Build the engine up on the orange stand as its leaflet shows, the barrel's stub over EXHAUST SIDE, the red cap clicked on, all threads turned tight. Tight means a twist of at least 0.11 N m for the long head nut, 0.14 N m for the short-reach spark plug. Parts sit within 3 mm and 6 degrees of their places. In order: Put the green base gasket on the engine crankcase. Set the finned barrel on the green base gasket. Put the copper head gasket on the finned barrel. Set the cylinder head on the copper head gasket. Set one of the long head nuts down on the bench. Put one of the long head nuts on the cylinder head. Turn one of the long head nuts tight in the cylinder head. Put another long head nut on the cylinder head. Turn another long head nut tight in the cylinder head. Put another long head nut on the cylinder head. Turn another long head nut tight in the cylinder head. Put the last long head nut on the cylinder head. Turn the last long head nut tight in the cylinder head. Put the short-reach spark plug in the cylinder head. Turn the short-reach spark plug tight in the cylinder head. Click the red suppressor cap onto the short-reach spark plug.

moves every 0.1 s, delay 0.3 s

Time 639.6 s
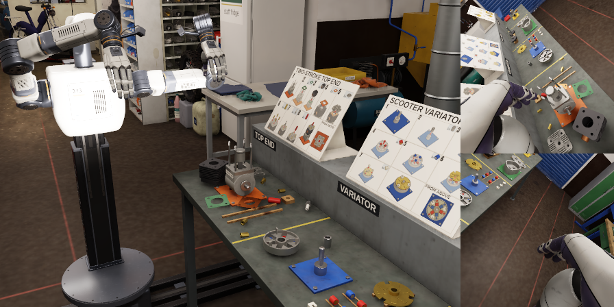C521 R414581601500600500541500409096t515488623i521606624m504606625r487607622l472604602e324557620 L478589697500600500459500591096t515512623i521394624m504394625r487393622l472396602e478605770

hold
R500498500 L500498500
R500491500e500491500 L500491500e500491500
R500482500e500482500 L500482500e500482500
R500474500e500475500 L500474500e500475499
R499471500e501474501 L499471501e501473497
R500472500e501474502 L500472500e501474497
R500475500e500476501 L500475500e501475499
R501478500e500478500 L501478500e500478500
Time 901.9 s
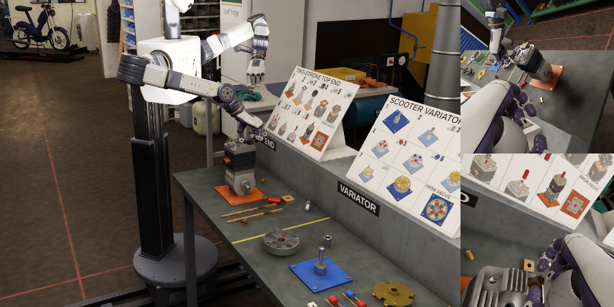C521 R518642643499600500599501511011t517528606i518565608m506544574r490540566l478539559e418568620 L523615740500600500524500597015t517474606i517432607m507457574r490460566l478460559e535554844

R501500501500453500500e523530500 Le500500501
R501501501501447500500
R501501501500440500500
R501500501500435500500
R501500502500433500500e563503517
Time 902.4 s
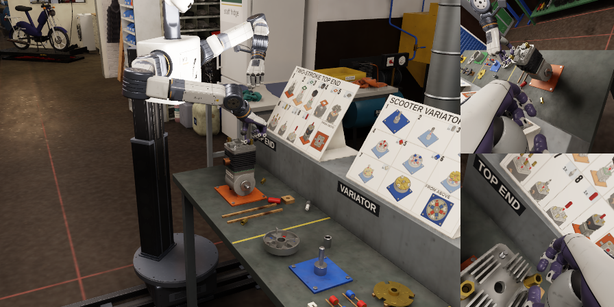C521 R518642643500600499573501568011t517528607i518565608m506544574r490540566l478539559e423581619 L523615740500600500524500597015t517474606i517432607m507457574r490460566l478460559e535554844

R501500502500432501500t500505500i500494500
R500499501499432500500e557494523
R500500501498432500500
R499499500498433500500i501494500e540487522
R499499500498446501500t500501500i500499500e530482518
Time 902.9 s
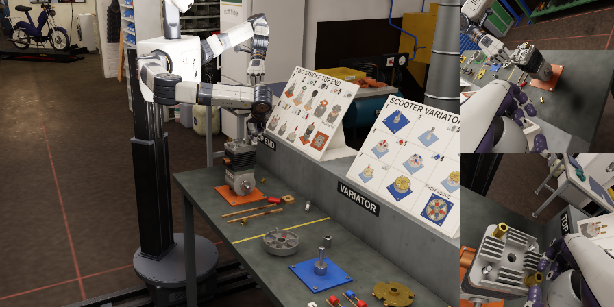C521 R518642644501600501477499597010t517529607i518564608m506544574r490540566l478539559e448585625 L523615740500600500524500597015t517474606i517432607m507457574r490460566l478460559e535554844

R499499498498469501500t500498500i500498499
R500500497t501499499i501496497
Rt501503497i502493495m500500497r500500497l501500498
Rt501507496i502490494
Ri502490494m500500497r500500497l501500497
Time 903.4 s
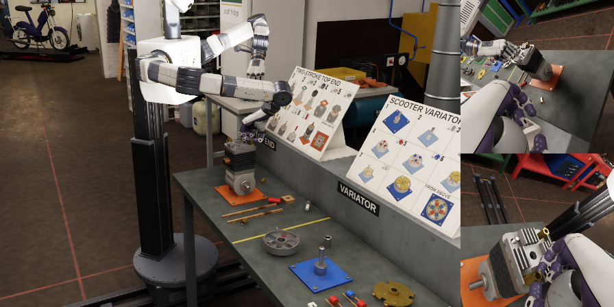C521 R518642645500600501408500540004t517533607i518560609m506544574r490540566l478539559e464580633 L523615741500600500524500597015t517474606i517432607m507457574r490460566l478460559e535554844

R502500498499506500500t501506498i502489495m500500497r500500497
R502500497499528500500m500500497l501500498
R502501497499551500500m500500497r500500497l500500498
R502501496499565500500t500506497m500500497r500500497l500500498e465505479
R501501496500567500500m500500497l500500498e456502476
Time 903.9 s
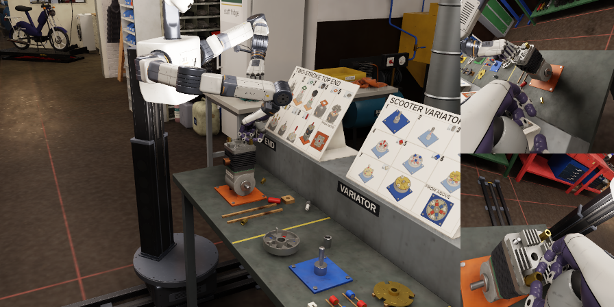C521 R517642645500600501408500540002t518535605i519559608m506544570r490540562l479539556e464580633 L523615740500600500524500597015t517474606i517432607m507457574r490460566l478460559e535554844

R501501496500568500500m500500497r500501497l500501498e447500476
R500501496500569500500e440499477
R499501497500569500500m500501498l500501498e437496482
R499501498500567499500
R499500499500560499500m500501498r500501499l500501499e449490492
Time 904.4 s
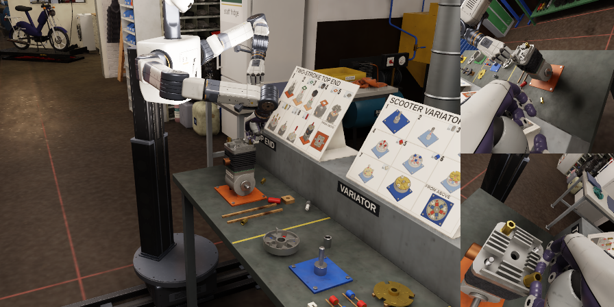C521 R518642644500600500480500598002t518534605i520558608m506544565r490540559l479540553e448582625 L523615740500600500524500597015t517474606i517432607m507457574r490460566l478460559e535554844

R498500500500552499500
R499500501501547499500e469486498
R499500501501543499500r499501499 Le501499500
R499501502500540499500
R499501502500539500500
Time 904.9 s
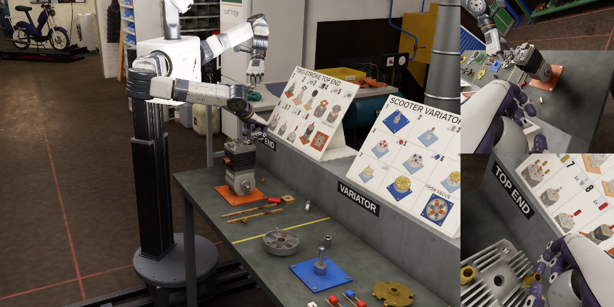C521 R518642643499600499574501568003t518534605i520558609m506545563r490542557l478541551e423579619 L522615740500600500524500597015t517474606i517432607m507457574r490460566l478460559e535555844

R499501503500539500500
R500501503500540500500
R500501503500541499500
R501501503500545499500
R501501504500551500500
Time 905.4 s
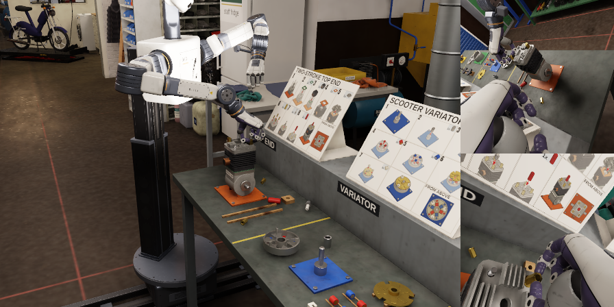C521 R517642642499600500600501506003t517534606i519558609m506545562r490542556l478541551e416575619 L523615740500600500524500597015t517474606i517432607m507457574r490460566l478460559e535555844

R502501504500557500500
R502500504499562500500e557496509
R503500504499566500500t503508496r500501500e565496515
R503500503499567500500e564498519
R504500503499568500500e560501522
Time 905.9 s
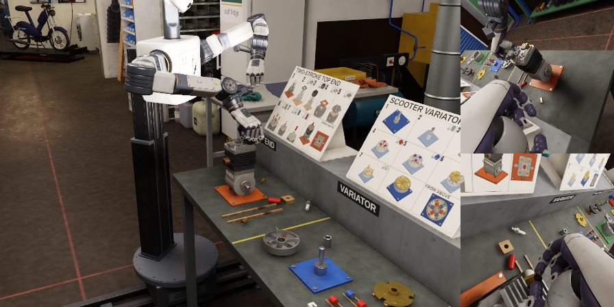C521 R516642642499600501575501434003t517534606i519558609m506545562r490542556l478541551e426576619 L522615740500600500524500597015t517474606i517432607m507457574r490460566l478460559e535555844

R504501503499567501500e556485527
R505501502499568501500e550473530
R505500502499568500500e543474530
R505500501499558500500t502505498i501493496e531479525
R504500500500516500500t501501500i500497499e512481513
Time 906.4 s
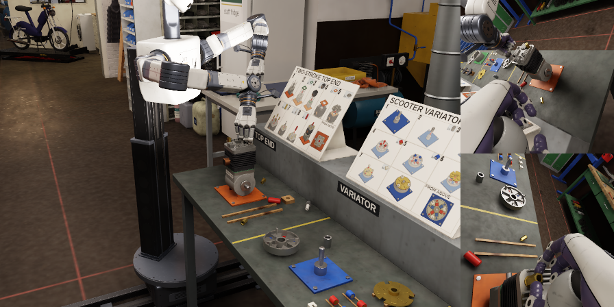C521 R516642644500600501476501403002t517534605i520558609m506545562r490543556l478542551e454574628 L522615740500600500524500597015t517474606i517432607m507457574r490460566l478460559e535555844

R503500499500472499500t501498500i500501500e493482500
R502500498500445499500t501496501i500502499
R501500499500439500500t500494501i500505499m500500501e472486486
R500499499500438500500i499506499m500499505r500500503l500499504e463495480
R499499499500438499500i498504499m500498507r500498506l500499503
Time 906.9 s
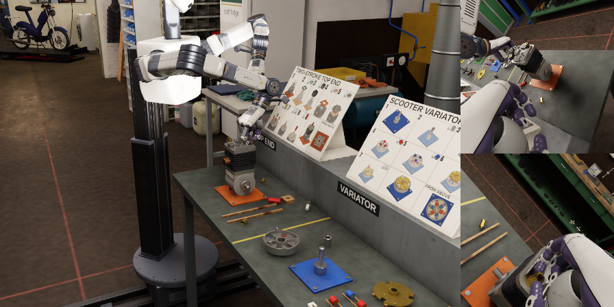C521 R517642644500600501431500428004t517534605i519560610m506545562r490543556l478542551e464563636 L523615740500600500524500597015t517474606i517432607m507457574r490460566l478460559e535555844

R499500499500438499500m500498508r500499504l501498506e445513472
R500499499500438499500m500500506r500498505l501499504
R500500499500439499500m500501505r500499504l500500503e438519478
R501500499500439499500r500498503l500500502e439521483
R500500499500444499500r500500502
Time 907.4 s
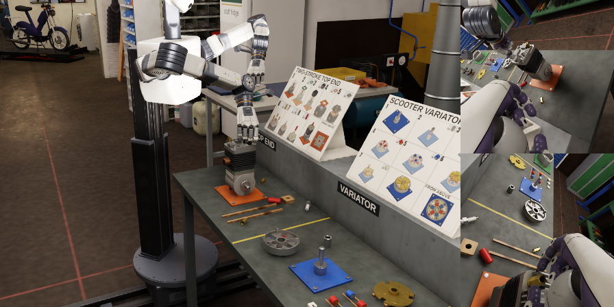C521 R517642644499600501525501403011t517528606i518566608m506543569r490542561l478540555e446562627 L523615740500600500524500597015t517474606i517432607m507457574r490460566l478460559e535555844

R501500499500449499500i500499500r500500502
R501499499501454499500l501500501
R501499499501459499500
R501499499501463499500
R501500499501464499500
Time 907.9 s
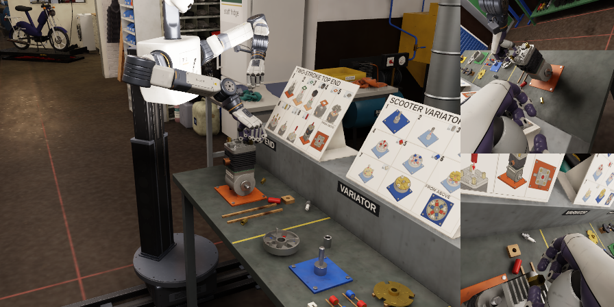C521 R517642643499600499594501465012t517528606i518566608m506544574r490540565l478539559e422570620 L523615740500600500524500597015t517474606i517432607m507457574r490460566l478460559e535555844

R502500499501463499500e501515498
R502500499500463500500e507523498
R501500500500464500500e509527498
R501500501501474499500
R500499501501487499500
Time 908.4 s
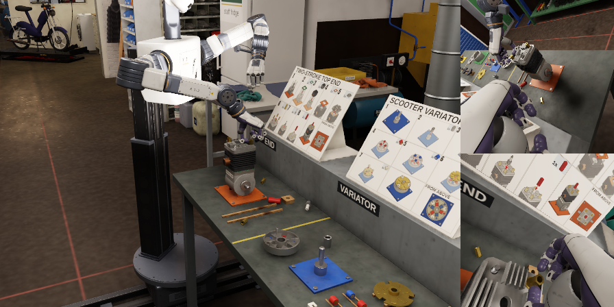C521 R518642643500600500596500529012t517528606i518565608m506544574r490540566l479539560e418572619 L523615740500600500524500597015t517474606i517432607m507457574r490460566l478460559e535555844

hold
hold
hold
hold
hold
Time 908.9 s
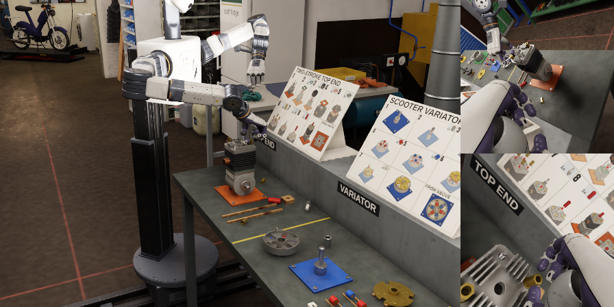C521 R518642643500600500579500561012t517528606i518565608m506544574r490540566l479539560e420580619 L523615740500600500524500597015t517474606i517432607m507457574r490460566l478460559e535555844

R500501499
R500501499
hold
hold
R500501500500479500500e514512501 Le500499500
R501501500499457500500
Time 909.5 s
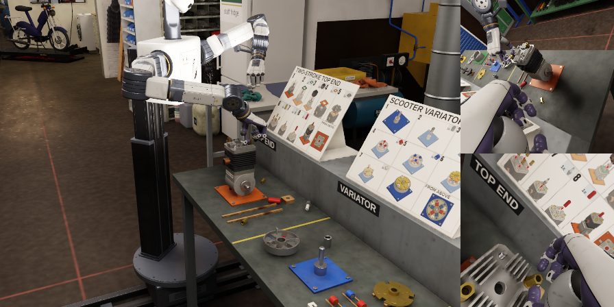C521 R518642643500600500580500560012t517528606i518565608m506544574r490540566l479539560e420580619 L523615740500600500524500597015t517474606i517432607m507457574r490460566l478460559e535555844

R501501501500442500500
R502500502500439500500
R501500502500438501500e559504515
R500500502500437501500e560497519
R499500502500437501500
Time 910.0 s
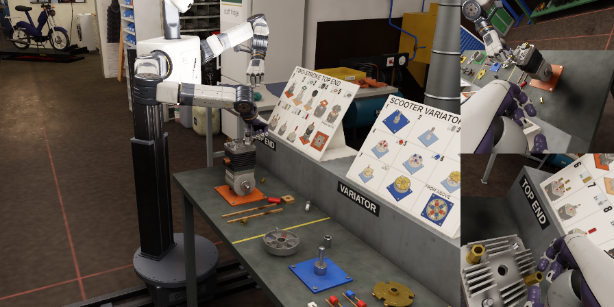C521 R518642643501600500536500593012t517528606i518565608m506544574r490540566l479539560e430584620 L523615740500600500524500597015t517474606i517432607m507457574r490460566l478460559e535555844

R499500501499437501500e551493523
R500499501499436501500
R500500500499438501500e534487520 Le499499500
R499500500499456501500
R499499499499478501500
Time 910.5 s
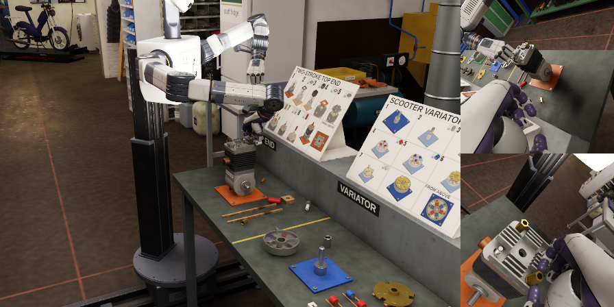C521 R518642644501600501438500578012t517528606i518565607m506544574r490540566l479540560e455584628 L523615740500600500524500597015t517474606i517432607m507457574r490460566l478460559e535554844

hold
hold
hold
hold
hold
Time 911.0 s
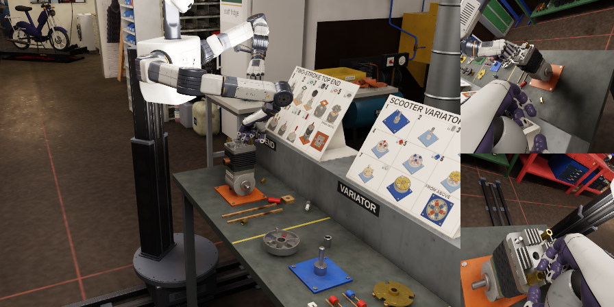C521 R518642644500600501408499538012t517528606i518565607m506544574r490540566l479540560e464581633 L523615740500600500524500597015t517474606i517432607m507457574r490460566l478460559e535554844

hold
hold
R500500500
hold
hold
Rt500505500i500495500
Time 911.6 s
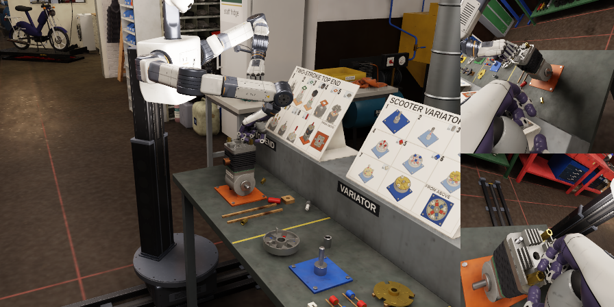C521 R518642644500600500408499538012t517528606i518565607m506544574r490540566l479540560e464581633 L523615740500600500524500597015t517474606i517432607m507457574r490460566l478460559e535554844

hold
Ri500495500
R500500500t500502500i500501500
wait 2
Rt500499499i500496499r500500499
Rt500502498i501492497m500500497r500500497l500500498
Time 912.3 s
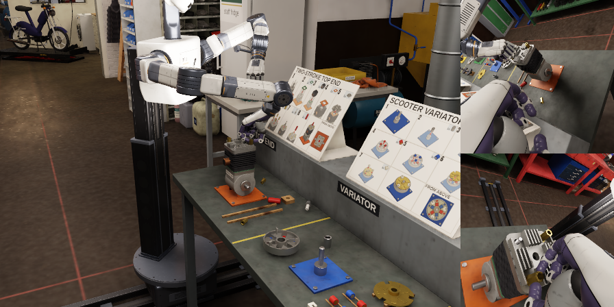C521 R518642644500600500408500538005t517533606i518563608m506544574r490540566l479540560e464581633 L523615740500600500524500597015t517474606i517432607m507457574r490460566l478460559e535554844

Rt501506497i502490496
Rt501506497i502490496m500500497r500500497l501500497
Rt501506497i502490495m500500497r500500497
Rm500500497r500500497l501500498
Rm500500497r500500497l500500498
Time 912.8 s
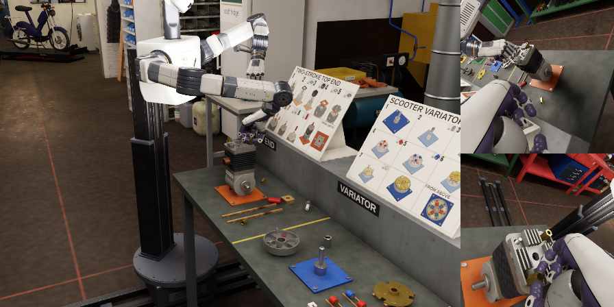C521 R517642644500600500408500538002t518535605i518561608m506544571r490540564l479540558e464581633 L522615740500600500524500597015t517474606i517432607m507457574r490460566l478460559e535554844

Rm500500497r500500497l500500498
Rm500500497l500500498
Rm500500497r500501497l500501498
hold
R501500499500501499500m500501498l500501498
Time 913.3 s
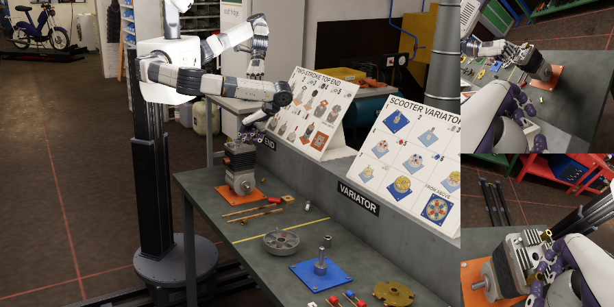C521 R517642644499600500408499538002t518535605i518560608m506544567r490540560l479540554e464581633 L523615740500600500524500597015t517474606i517432607m507457574r490460566l478460559e535554844

R502500499500515499500
R502500498500532500500m500501498r500501499e488503492
R502500498500545500500 Le501502500
R502500498500549500500
R501500498500550500500r499501499l500501499e468502482
R500500498500549500500t501505498i501493497
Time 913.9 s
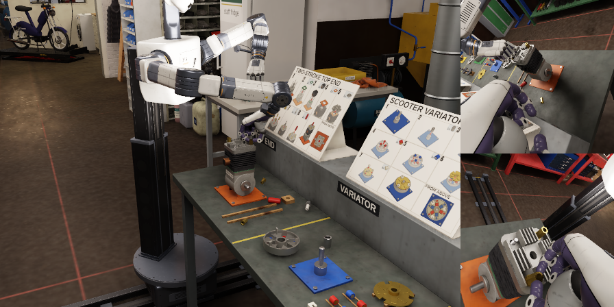C521 R518642644500600500416500555003t517535605i518560608m506545563r490541557l478541552e462582632 L523615740500600500524500597015t517474606i517432607m507457574r490460566l478460559e535554844

R500499498500535500500t501502499i501497499r500501500
R500499498501518499500t501499500i500501500r501499501l500499501
Rt501497500i500503500
Rt500495501i499505500
R500500500500500500500t500496501
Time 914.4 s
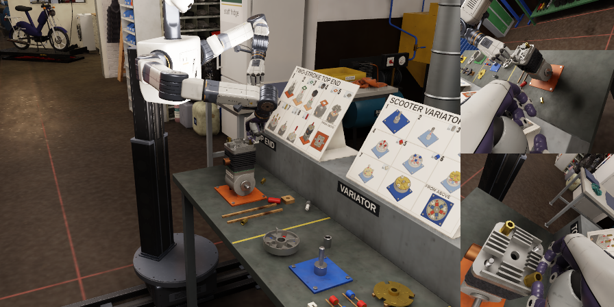C521 R518642644500600499476500597002t516535605i519559607m506545562r490542556l478542551e449583625 L523615740500600500524500597015t517474606i517432607m507457574r490460566l478460559e535555844

Rt500498500m500500501r500500501
Rt501499500m500499505r500498503l501499504
Rt501499500i500501500m500498507r499499506l501499503
Rt501498501m500498508
Rm500500506l501498503
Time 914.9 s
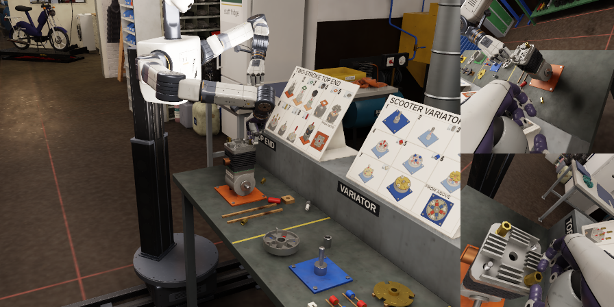C521 R518642644500600500481500598010t517530606i518564608m506545563r491541557l478541552e447583624 L523615740500600500524500597015t517474606i517432607m507457574r490460566l478460559e535555844

Rm500500505r500500502
Rr500500502
Rr500500502l500500502
R500501500500494500500
R500501500500479500500e518497507
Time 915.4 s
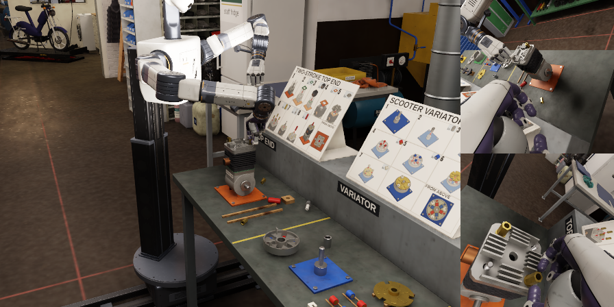C521 R518642644500600500481500598011t518528606i518565608m506543573r490540563l479538557e447583624 L523615740500600500524500597015t517474606i517432607m507457574r490460566l478460559e535555844

R500501501500465500500l500501501
R501500502500457500500r500500501
R500500502500462501500t500505500i500495500
R500500501500477501500
Ri500495500
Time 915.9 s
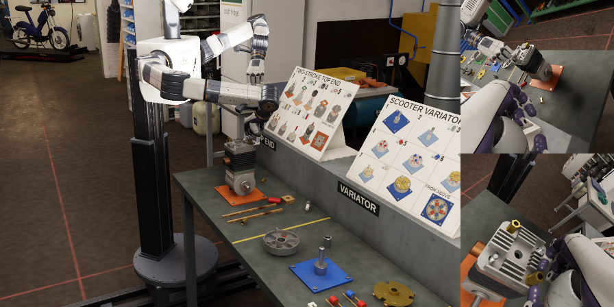C521 R518642643501600500458500591011t518528606i518565608m506543574r490540565l479538559e453582627 L523615740500600500524500597015t517474606i517432607m507457574r490460566l478460559e535555844

Rt500502500i501495500
Ri500500499
Rt500502500i500501500
Rt500503500
Rt500503500
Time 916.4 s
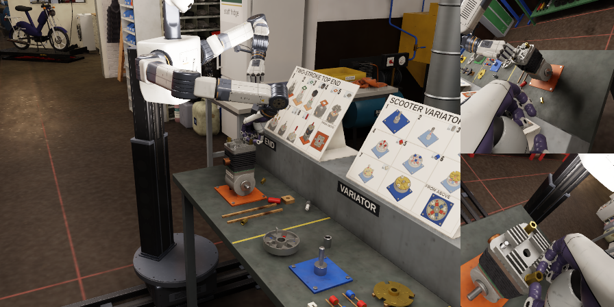C521 R518642644500600501429499571004t518533606i518561608m506543574r490540566l479539559e460583630 L523615740500600500524500597015t517474606i517432607m507457574r490460566l478460559e535555844

Rt500499499i500498499
Rt500505496i501492496m500500498r500501498l500500499
Rt501512493i502486493m500500497r500500497l501500497
Rt502513493i503487493m500500497
R500499499500505500500i503487493m500500497r500500497
R500500499500519500500t502514492i503485491m500500497r500500497l501500497e488498493
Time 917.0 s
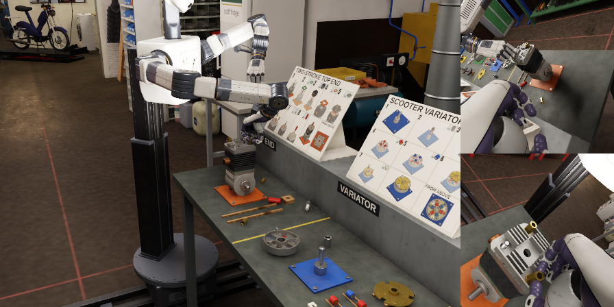C521 R518642644500600500430499571002t518535606i518561608m506543574r490540566l479539559e460583630 L523615740500600500524500597015t517474606i517432607m507457574r490460566l478460559e535555844

R500500498499532500500t502515491m500500497
R500500498500539499500i500484490m500500497r500500497
R500500498500540499500m500500497r500500497l500500498
R500500499500540500500e466498485
R500500499500538500500m500500497r500501497l500501498
